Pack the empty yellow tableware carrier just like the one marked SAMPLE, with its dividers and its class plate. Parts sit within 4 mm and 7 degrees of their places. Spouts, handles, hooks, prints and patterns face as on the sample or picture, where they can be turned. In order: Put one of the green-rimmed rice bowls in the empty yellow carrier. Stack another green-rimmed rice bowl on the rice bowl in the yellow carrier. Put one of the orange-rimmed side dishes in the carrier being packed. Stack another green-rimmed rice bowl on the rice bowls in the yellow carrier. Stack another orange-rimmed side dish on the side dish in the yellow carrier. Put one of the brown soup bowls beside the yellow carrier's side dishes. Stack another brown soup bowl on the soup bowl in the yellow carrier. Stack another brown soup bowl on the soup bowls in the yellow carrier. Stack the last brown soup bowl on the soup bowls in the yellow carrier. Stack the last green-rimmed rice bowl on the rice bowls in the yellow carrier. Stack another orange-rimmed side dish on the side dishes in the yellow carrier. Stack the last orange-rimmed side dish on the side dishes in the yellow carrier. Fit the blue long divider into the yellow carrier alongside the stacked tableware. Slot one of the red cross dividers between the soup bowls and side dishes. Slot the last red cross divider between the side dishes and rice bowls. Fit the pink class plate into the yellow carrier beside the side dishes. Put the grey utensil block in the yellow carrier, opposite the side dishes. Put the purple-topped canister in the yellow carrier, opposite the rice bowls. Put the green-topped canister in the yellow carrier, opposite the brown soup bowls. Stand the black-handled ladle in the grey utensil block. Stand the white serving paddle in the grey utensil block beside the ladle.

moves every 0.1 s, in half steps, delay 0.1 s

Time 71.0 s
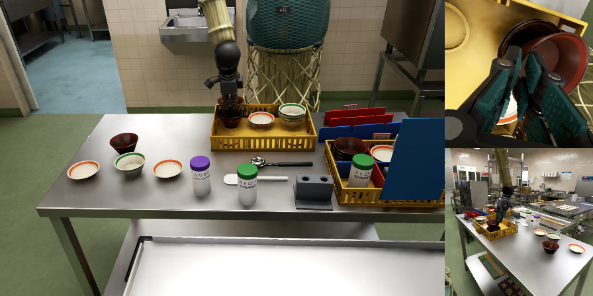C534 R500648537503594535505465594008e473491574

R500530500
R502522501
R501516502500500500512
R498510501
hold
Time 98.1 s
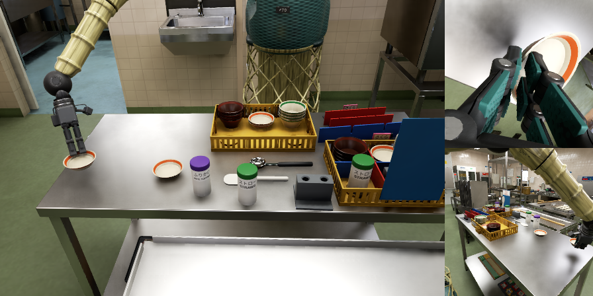C534 R369652487522584451538446425008e416536595

R525400507502490501500e514412511
R553426516503480503500
R580456524504470507500
R594480528507466508500
R596492530507464508500
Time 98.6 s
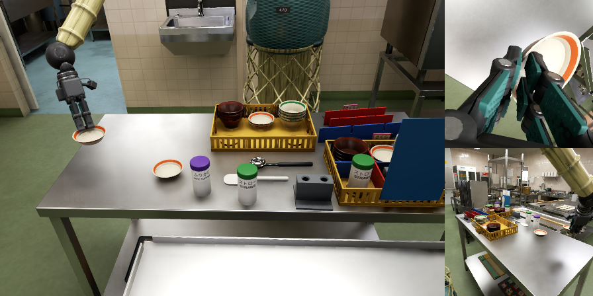C534 R383636491527586457553450432008e419517598

R599500531506464507500
R599500531506464507500
R599500531507464508500
R599500531507464508500
R598498529507464508500
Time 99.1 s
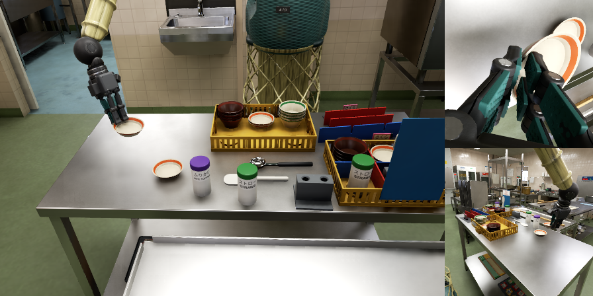C534 R409636500531591471577458451007e426503599

R598498529504462507500
R596500530504464507500
R597500532507464508500
R597498532506464507500
R598498529506464505500
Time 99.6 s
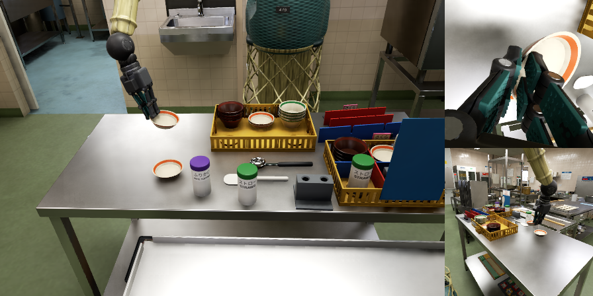C534 R435636509531594487592467479007e436493595

R598498529505464503500
R596500530504464499500
R596500530505464496500
R595498530505464494500
R596498530505464494500e529492485
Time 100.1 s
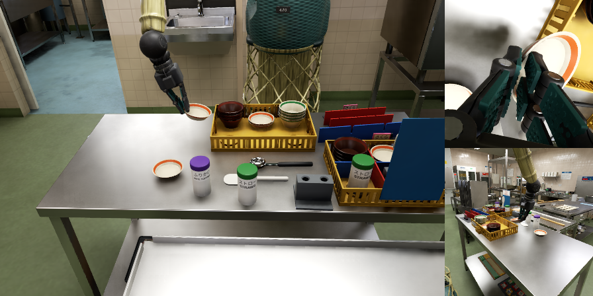C534 R462636517532595501594468511007e447487592

R597498532504464493500e530494483
R595498530504464493500e528496483
R595498530504464493500
R595500530505464494500
R594500528505466494500
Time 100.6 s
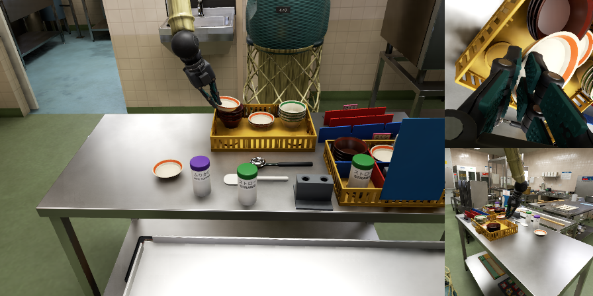C534 R488635526534592516583462541007e455485587

R596498530504466493500
R595498530504464493500
R593502531505464494500
R590512530505466494500
R571540523503474495500
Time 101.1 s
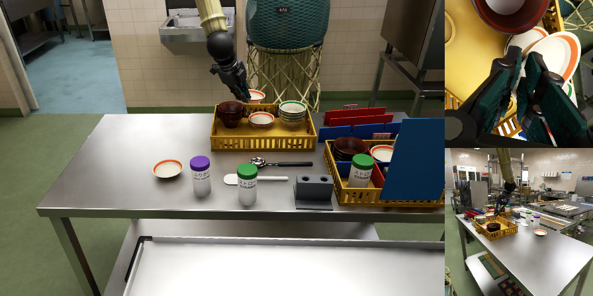C534 R514636535531590531563456564007e466485580

R548566515503482495500
R523570506
R504558501
R499530502
R501508502
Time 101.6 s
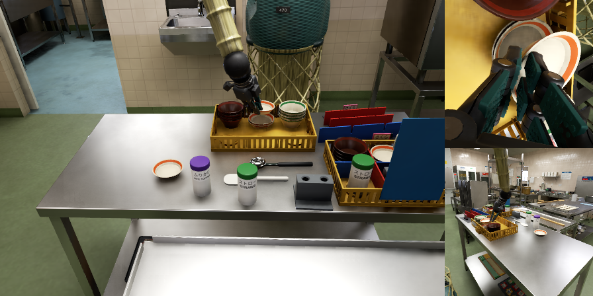C534 R523652537530588536554453570007e472498570

hold
hold
hold
hold
R498522501498498499500
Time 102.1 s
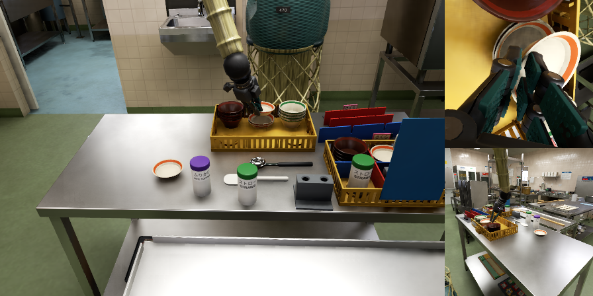C534 R523652537529589536554454570007e472498570

R496546501495498497500
R496546501
R498530501499500498512
R502512501500500500500
R502502501
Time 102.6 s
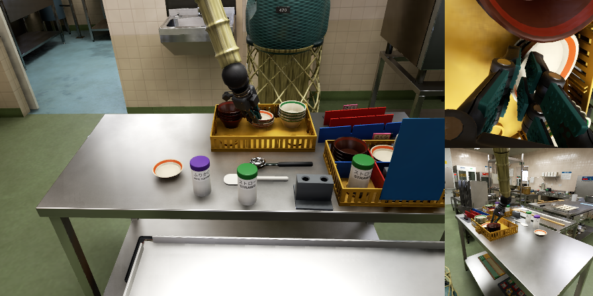C534 R522661537531589535553454571016e470505567

hold
R500500500
hold
hold
R493474492
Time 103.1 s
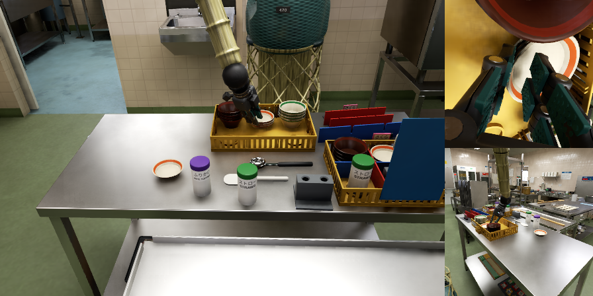C534 R523661538530589534553454572020e471505567

R479448479
R459434468500506500500
R441438461498514501503
R426454453498522501500
R418470449500524500500
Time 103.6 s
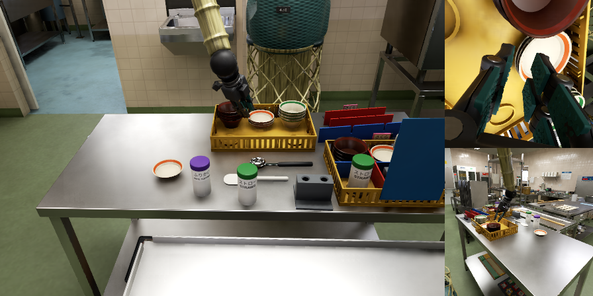C534 R510646528533589530560455566023e463496575

R413484447500526500500
R413492445500526500500
R411496447500526500500
R411500447500526500500
R411502447502526499500
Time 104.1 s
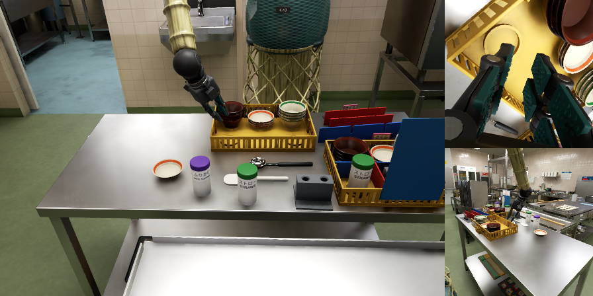C534 R488643514540589522573455551023e452500579

R411500445500526500500
R413500447499526498500
R414500448501526498500
R413500447501528498500
R413500445499528498500
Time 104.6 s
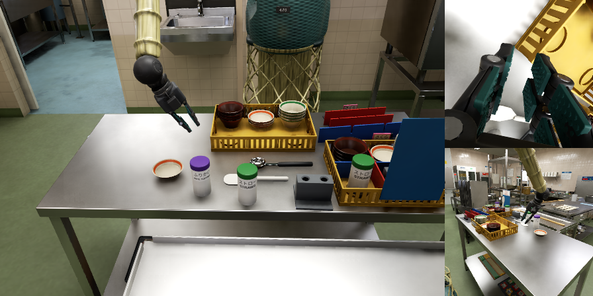C534 R463643499546588513582452531023e443510580

R411502447501526498500
R413504447501526498500
R415510446501526498500
R416516448501526496500
R421532451501524496500
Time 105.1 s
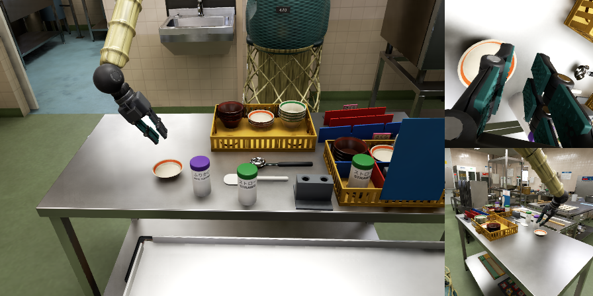C534 R438645484551586503586449508023e437525578

R432548455501520498500
R464554469501514498500
R492548481499510498500
R506526492
hold
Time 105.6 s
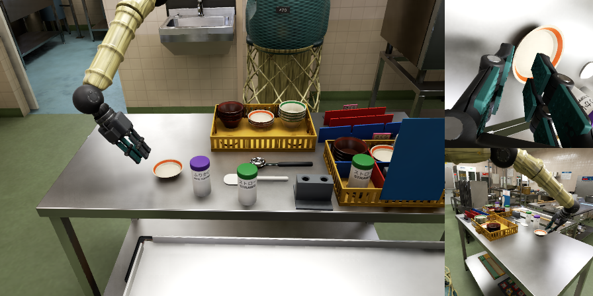C534 R426657475554584497584446495023e437550574

R502500501
hold
hold
hold
R514518498
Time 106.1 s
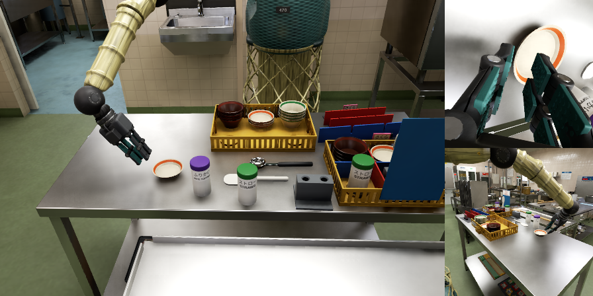C534 R426657475553584496584446495023e437549574

R525536495
R528544496
R524536497
R521528500
R516518499
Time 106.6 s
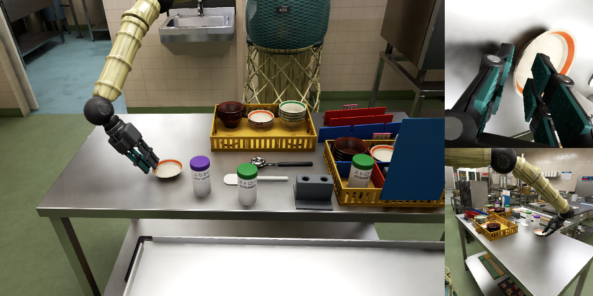C534 R432667475553584496584446495023e439554572

R510510499
hold
hold
R500498500500500500477
R500498500
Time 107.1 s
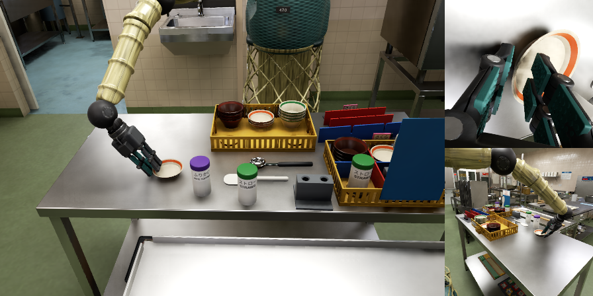C534 R434669474553584496584446495023e440556572

hold
hold
hold
hold
R502474501
R506446505
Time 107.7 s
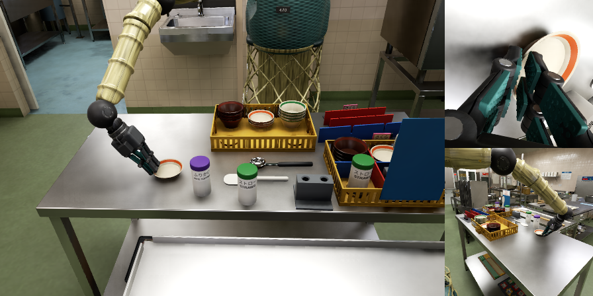C534 R434668474554584496584446495007e440554572

R515418510499496502500
R529408521499490502500
R539406526499488502500
R546414530499486502500
R558428539501482504500
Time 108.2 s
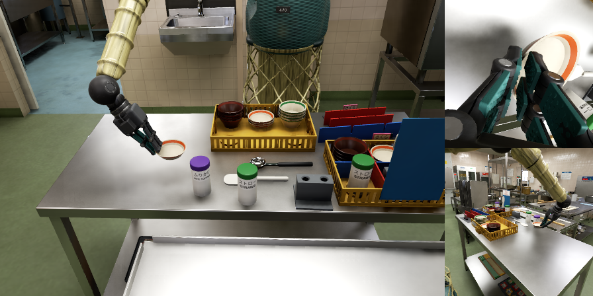C534 R440646479552585498586448501007e438527577

R569444548501478504500
R579462556499474504500
R585478556499474504500
R586490558501474504500
R586496558501472502500
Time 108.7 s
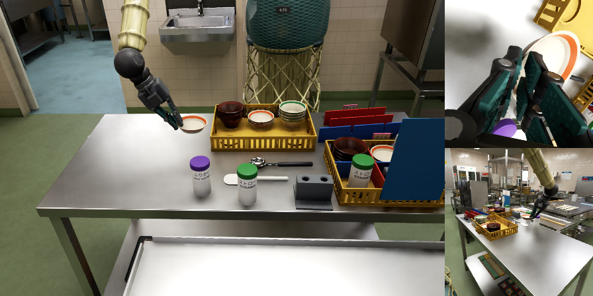C534 R461635493547588507585452520007e443506582

R586500558501472502500
R586500558501472502500
R586498558501474502500e539462497
R587498560501474502500
R586498558501472502500
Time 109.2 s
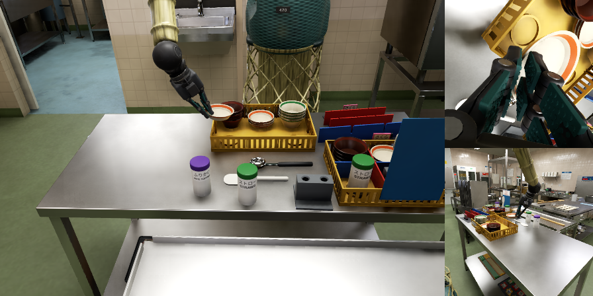C534 R481635508542589517580454540007e450497582

R584500558502472501500
R584502558502474499500
R585506556502474499500
R584512557502474499500
R581522555502476499500
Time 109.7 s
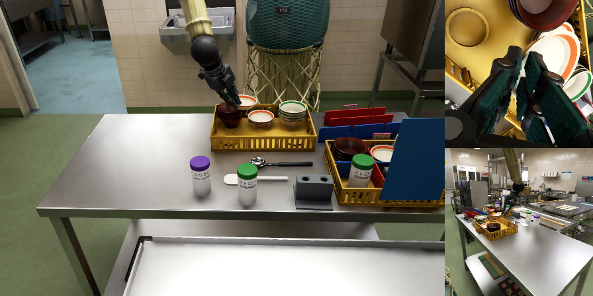C534 R505636524535589528567455559007e461490580

R571542550502478499500
R560558541502480499500
R541558527502488499500
R520546513499494498500
R506526507
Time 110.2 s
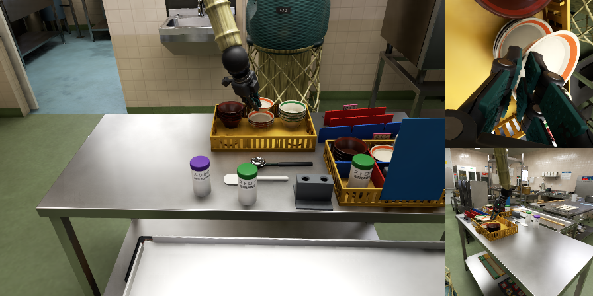C534 R523649537529589536555454570007e472497571

R501508502500500500500
hold
hold
R498516501499500498500
R496534501498500494500
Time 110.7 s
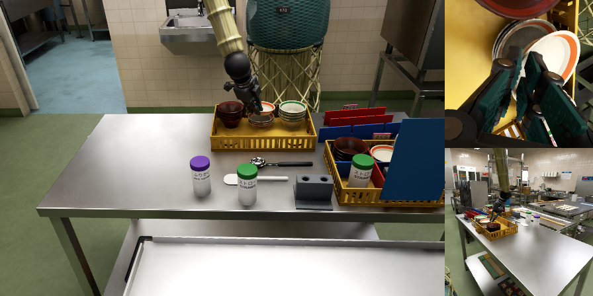C534 R524651537529589536554454571007e472499570

R498536501
R500524500499500498513
R502510501
hold
hold
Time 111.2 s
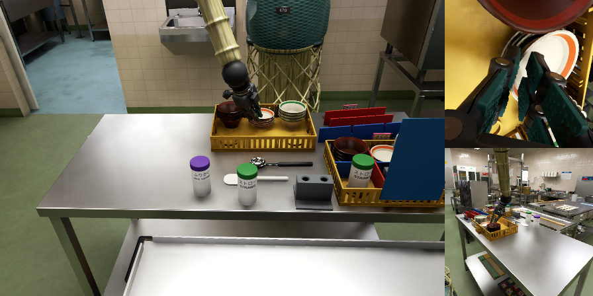C534 R523658537531588535553453571019e470504568

hold
hold
R500500500
hold
hold
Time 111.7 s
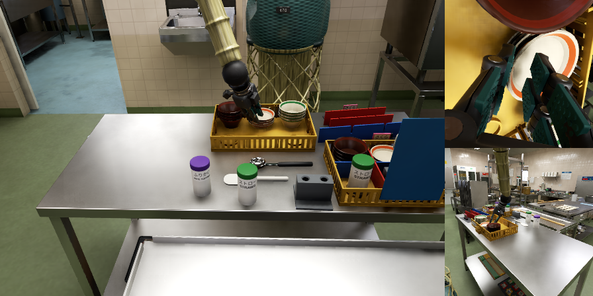C534 R523658537531588535553453571020e470504568

hold
R493474492
R490448482498498501503
R522448477494494502500
R566464476490488503500
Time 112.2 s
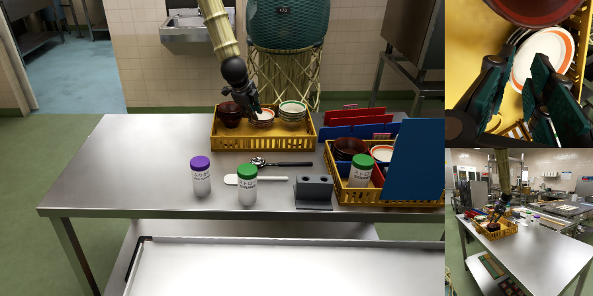C534 R522653535531588535552454571023e469500570

R595478476488484503500
R607490481488484501504
R606494485486484502500
R604494484486482502500
R608492483486482502500
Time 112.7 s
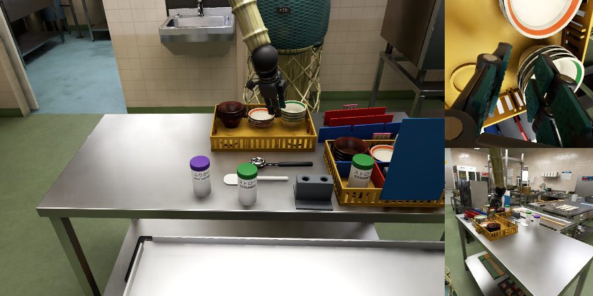C534 R546647530524593529543463583027e489495567

R602494484487484504500
R560496491e540500494
R518498499498498499503e479514494
R496500499499500498500e450522494
Re446526493
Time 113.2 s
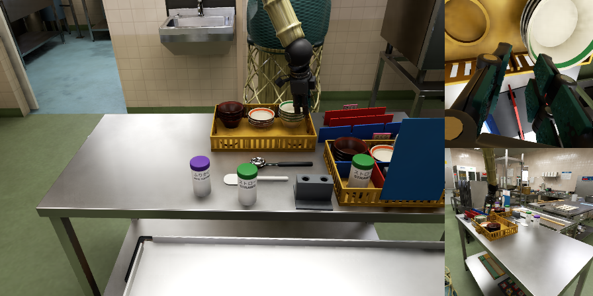C534 R566646527519595523534471590030e500496564

Re448528494
R502500501e451528496
Re451530496
R498502501e450534494
Re451536496
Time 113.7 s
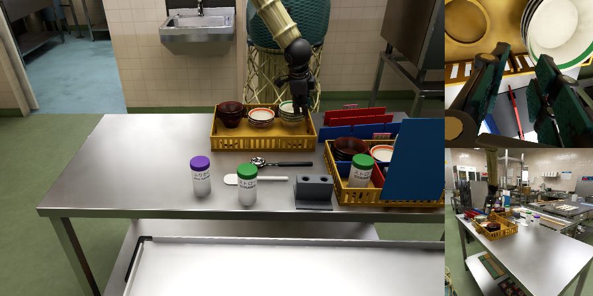C534 R566646527519595523534471590030e489502563

R502500501e451540496
Re451540498
Re453544497
R501502502e454544499
Re456548499
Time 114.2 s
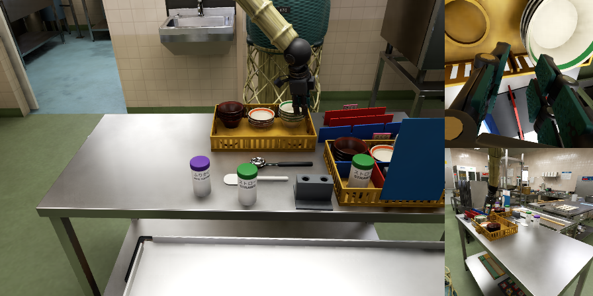C534 R565646527519595523534471590030e474515562

Re452550502
Re458556500
Re459558502
Re461558503
Re462558505
